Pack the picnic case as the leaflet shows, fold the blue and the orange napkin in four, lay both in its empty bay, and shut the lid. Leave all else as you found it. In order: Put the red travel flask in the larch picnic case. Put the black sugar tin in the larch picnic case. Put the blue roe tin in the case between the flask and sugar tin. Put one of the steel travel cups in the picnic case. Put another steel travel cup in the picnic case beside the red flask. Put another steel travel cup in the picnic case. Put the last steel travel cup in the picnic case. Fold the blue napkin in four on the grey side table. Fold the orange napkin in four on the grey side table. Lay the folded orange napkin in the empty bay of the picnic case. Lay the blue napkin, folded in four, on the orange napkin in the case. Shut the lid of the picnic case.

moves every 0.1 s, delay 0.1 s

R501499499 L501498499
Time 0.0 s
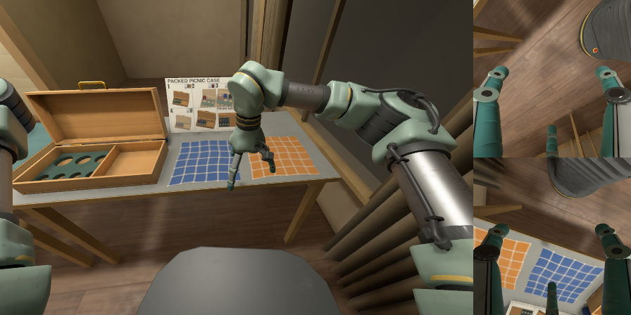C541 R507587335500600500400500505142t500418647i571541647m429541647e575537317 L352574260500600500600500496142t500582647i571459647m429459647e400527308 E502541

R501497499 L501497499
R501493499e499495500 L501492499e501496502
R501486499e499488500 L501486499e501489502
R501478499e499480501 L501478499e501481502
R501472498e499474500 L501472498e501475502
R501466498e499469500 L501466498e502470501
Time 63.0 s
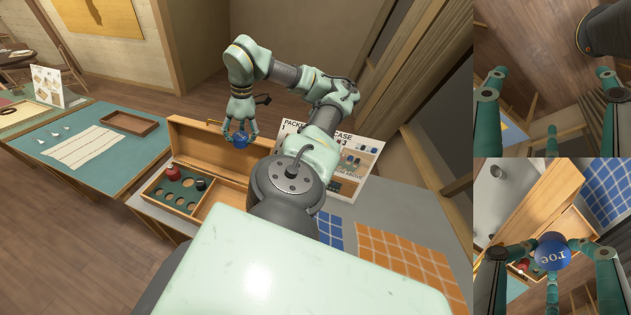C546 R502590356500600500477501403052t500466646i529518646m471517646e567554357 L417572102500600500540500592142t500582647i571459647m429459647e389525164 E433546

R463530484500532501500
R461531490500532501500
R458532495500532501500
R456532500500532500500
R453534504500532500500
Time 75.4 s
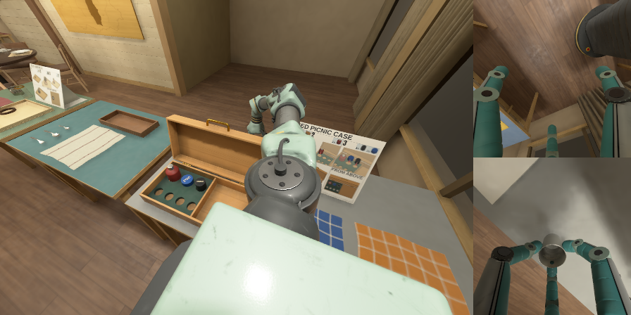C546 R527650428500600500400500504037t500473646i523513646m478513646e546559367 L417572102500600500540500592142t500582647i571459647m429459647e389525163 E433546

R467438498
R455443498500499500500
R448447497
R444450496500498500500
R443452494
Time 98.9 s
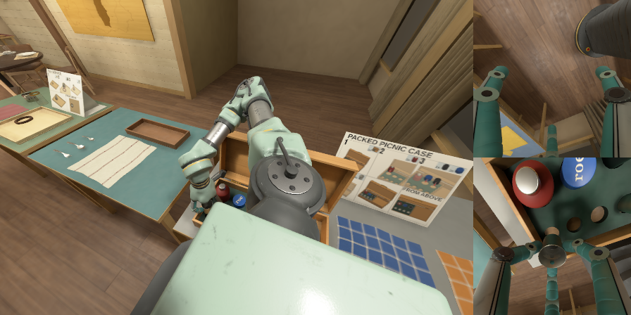C546 R472644323500600500523500403037t500474646i524513646m478513647e514558372 L418573102500600500540500592142t500582647i571459647m429459647e389526164 E433546

R500523500
R501519500
R501515500
R501513500e499512499
R501513500e500513499
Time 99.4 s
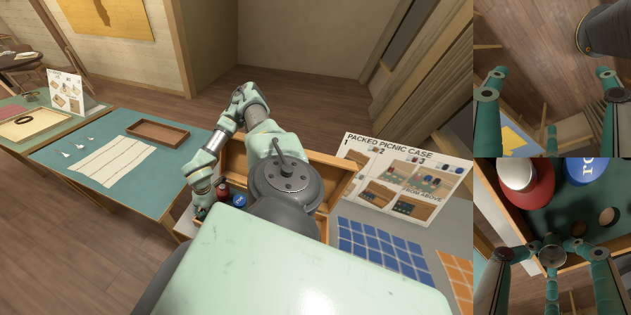C546 R472653323500600500523500403037t500474646i524513646m478513647e512562371 L418573102500600500540500592142t500582647i571459647m429459647e389526164 E433546

R501513500
R501512500
R501508500
hold
hold
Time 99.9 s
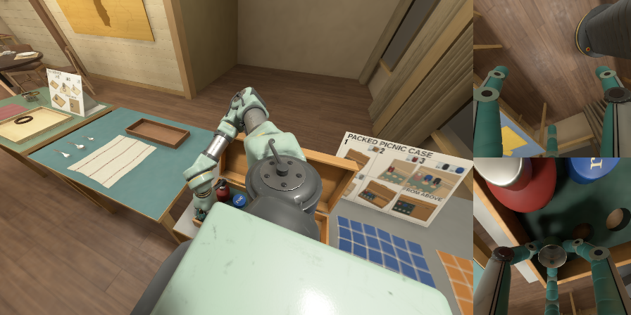C546 R472658323500600500523500403036t500474646i524513646m478513647e511566371 L418572102500600500540500592142t500582647i571459647m429459647e389525164 E433546

Ri490494496m510493496
Rt500509497i488493495m511492495
Rt500510496i487493494m512491494
Rt500505498i493496497m506495497
Rt500499500i500500501m500501500
Rt500498500i502501500m499501500
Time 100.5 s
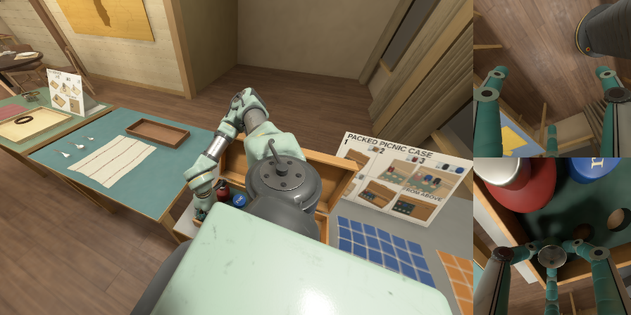C546 R472658323500600500523500403037t500473646i523514646m477513647e511566371 L418572102500600500540500592142t500582647i571459647m429459647e389526164 E433546

Rt500497500i503501500m498502500
Rt500497500i504502500m497502500
Rt500496500m497502500
Ri502501500m496502500
hold
R500491500
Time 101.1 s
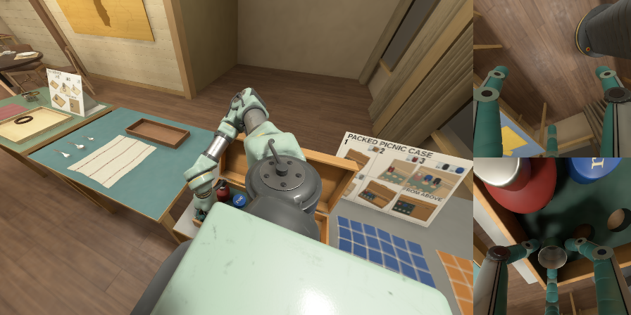C546 R472658323500600500523500403048t500468646i528516646m473516647e512566371 L418572102500600500540500592142t500582647i571459647m429459647e389526164 E433546

R500478500
R495466509t500494500i505503500m495503500
R487461523498500501500
R479466540497500501500
R473474552495501502500
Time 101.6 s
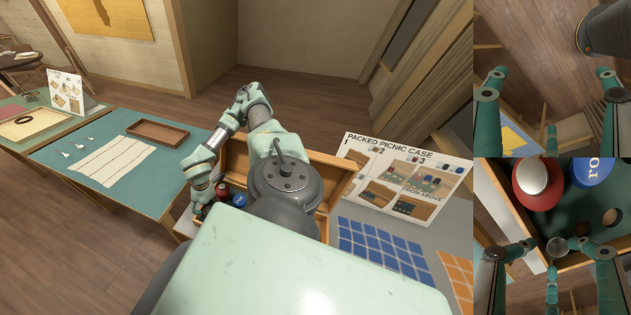C546 R470649327500600499523499403058t500463646i532518646m468518647e515561372 L418572102500600500540500592142t500582647i571459647m429459647e390526164 E433546

R471483560494501502500
R472489564494501502500e509491500
R475493566494501502500e503493500
R479496567494502502500e498496500
R485500568494502502500e498499500
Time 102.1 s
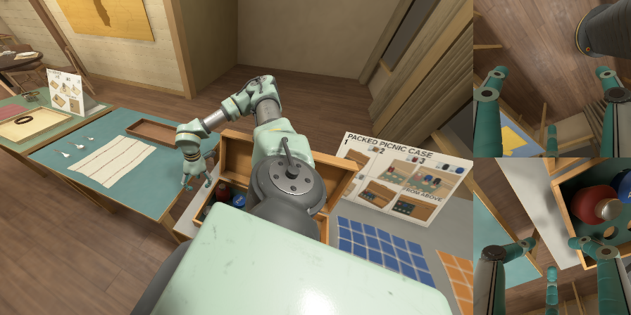C546 R458643351498600491522492403060t500462646i533519646m467519647e523556372 L418572102500600500540500592142t500582647i571459647m429459647e389526164 E433546

R493503569494503502500e496502500
R503506569494504502500e497503500
R512508569494505502500
R523509566494507501500
R533510561493508501500
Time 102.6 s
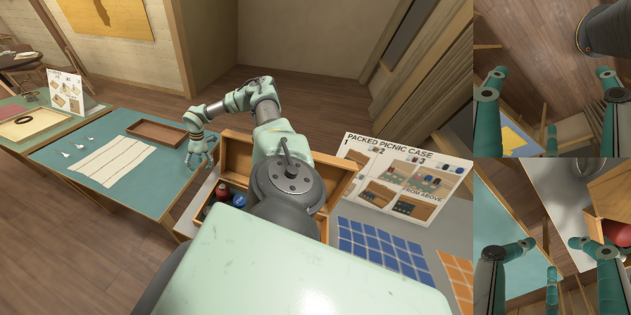C546 R457645378495598482517483403060t500462646i533519646m467519647e522556372 L418573102500600500540500592142t500582647i571459647m429459647e389526163 E433546

R544508553492511500500
R553505543491514500500
R558500530490517499500
R559495515490519497500
R555492501489519496500
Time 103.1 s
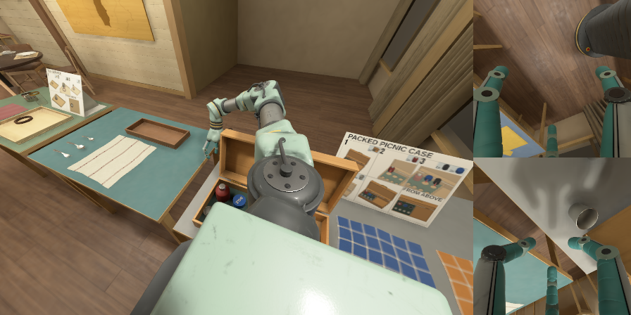C546 R476648397491595471500471404060t500462646i533519646m467519647e526560371 L418572102500600500540500592142t500582647i571459647m429459647e389526163 E433546

R550493490489519495500
R541499486491517496500
R530507486493513497500
R518511489496508498500
hold
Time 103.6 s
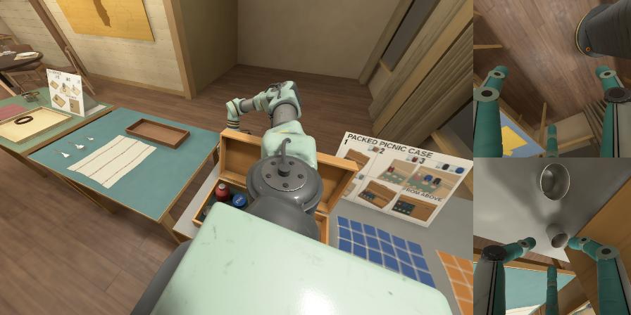C546 R493648394487591461476459412060t500462646i533519646m467519647e539559369 L417572102500600500540500592142t500582647i571459647m429459647e389526164 E433546

R503504497
hold
hold
hold
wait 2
R500498498
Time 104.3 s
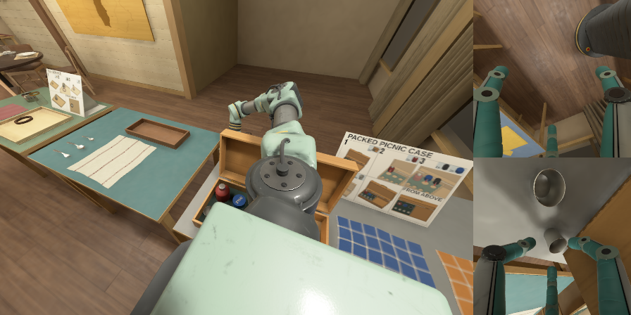C546 R494650393487591460474459413060t500462646i533519646m467519647e540560369 L417572102500600500540500592142t500582647i571459647m429459647e389526164 E433546

hold
hold
hold
R498506493
R495514487
R494521484
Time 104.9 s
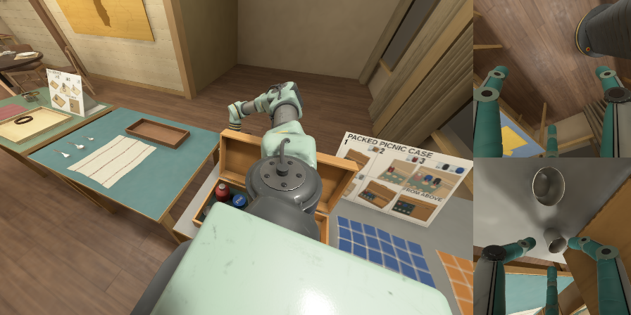C546 R493651391487591461474459413060t500462646i533519646m467519647e540560369 L417572102500600500540500592142t500582647i571459647m429459647e389526164 E433546

R495522484
R496521487
R497519489
R498513492500500500500
hold
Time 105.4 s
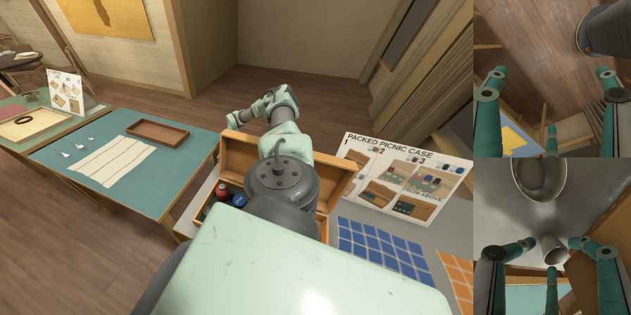C546 R491660386488591460474458413060t500462646i533519646m467519647e537562369 L417572102500600500540500592142t500582647i571459647m429459647e389526164 E433546

hold
Rt500504500i497498500m504498500
Rt500505500i496498500
Rm505497500
Rt500505500i496498500m505497500
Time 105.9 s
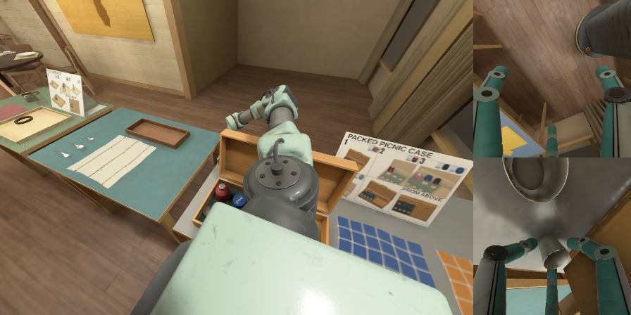C546 R491661386488591460474458413052t500466646i530517646m470517647e537563369 L417572102500600500540500592142t500582647i571459647m429459647e389526164 E433546

Rt500505500i496498500m504497500
Ri496498500m505497500
Rt500505500i496498500m505497500
Rt500504500i496498500m502499500
Rt500505500i501501500m500501500
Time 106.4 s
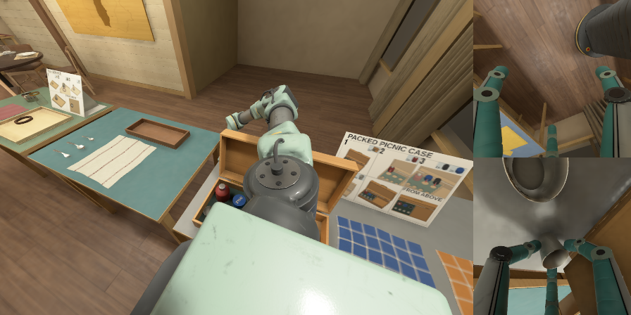C546 R491661386488591460474458413042t500472647i526515647m475514647e537563369 L417572102500600500540500592142t500582647i571459647m429459647e389526164 E433546

Rt500503499i495497499m506497498
Rt500506497i490494496m512493495
Rt500509496i484490494m516490493
Ri485492494
Rm514493495
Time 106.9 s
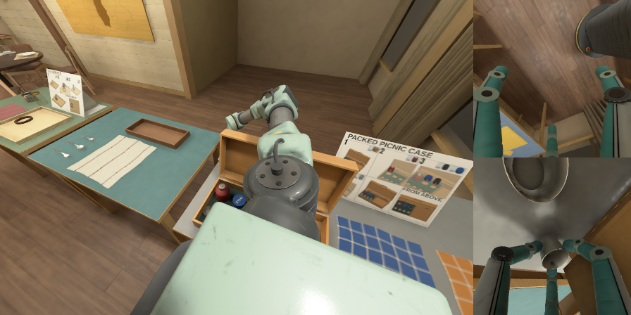C546 R491661386488591460474458413038t500474646i525513646m477512646e537563369 L417572102500600500540500592142t500582647i571459647m429459647e389526164 E433546

hold
Ri486494495
hold
hold
R503486507
R504474514500499500500
